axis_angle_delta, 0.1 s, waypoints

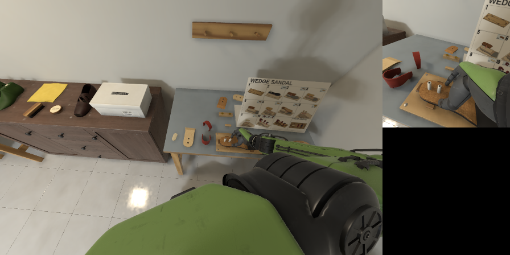R 327 -373 36, 17 36 -92, 89 -47 -2, 25, tips 15 20 124, 16 75 125, 6 44 65, -10 42 57. Base. Head -22 58. Camera 114 -26 701, 49 -20 -85, -38 -93 0

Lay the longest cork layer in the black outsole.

position: 0.0 0.0 0.0; rotation: 0.38 0.92 -0.01 0.3; gripper: 3.5; thumb: 0.0 -0.7 0.0; index: -0.1 0.7 0.0; middle: 0.0 -0.1 1.0; ring: 0.0 -0.1 0.7
base: 0.0 0.0 0.0
head: -0.1 -0.3
